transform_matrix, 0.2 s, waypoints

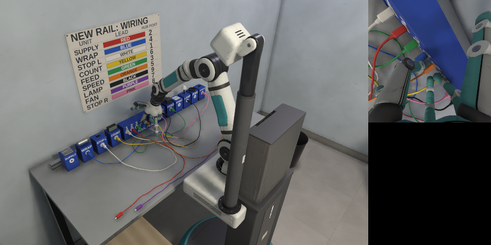R 639 4 71, 36 10 -93, 3 -100 -9, 25, tips 0 -21 147, 112 -36 130, 5 19 145, -12 19 146, -112 -36 130. Base. Camera -408 811 969, 57 -60 -57, -72 -69 1
matrix: 0.933 0.028 0.360 0.639 -0.007 -0.995 0.096 0.004 0.361 -0.092 -0.928 0.071; gripper: 0.025; thumb: 0.000 -0.021 0.147; index: 0.112 -0.036 0.130; middle: 0.005 0.019 0.145; ring: -0.012 0.019 0.146; little: -0.112 -0.036 0.130
base: 0.000 0.000 0.000

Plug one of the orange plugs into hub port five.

matrix: 0.933 0.071 0.353 0.635 0.036 -0.994 0.105 0.009 0.359 -0.085 -0.930 0.091; gripper: 0.050; thumb: 0.000 -0.023 0.147; index: 0.112 -0.037 0.129; middle: 0.035 0.031 0.150; ring: -0.013 0.028 0.148; little: -0.113 -0.037 0.130
base: 0.000 0.000 -0.001
